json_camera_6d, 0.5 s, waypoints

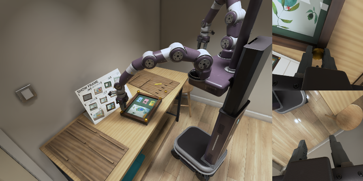R 594 -374 1327, 9 79 60, -48 -50 72, 50. L -97 134 1141, 9 80 60, -40 58 -71, 24. Base. Camera 870, -9 -80 -60
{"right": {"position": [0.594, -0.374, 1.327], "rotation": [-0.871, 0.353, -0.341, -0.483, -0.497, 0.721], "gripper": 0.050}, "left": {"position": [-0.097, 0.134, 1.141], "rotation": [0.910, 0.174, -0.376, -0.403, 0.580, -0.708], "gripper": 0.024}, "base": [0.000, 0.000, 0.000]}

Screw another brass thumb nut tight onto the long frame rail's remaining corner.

{"right": {"position": [0.594, -0.374, 1.328], "rotation": [-0.871, 0.353, -0.341, -0.483, -0.496, 0.721], "gripper": 0.050}, "left": {"position": [-0.105, 0.146, 1.139], "rotation": [0.939, 0.134, -0.316, -0.333, 0.587, -0.738], "gripper": 0.015}, "base": [-0.001, 0.000, 0.000]}
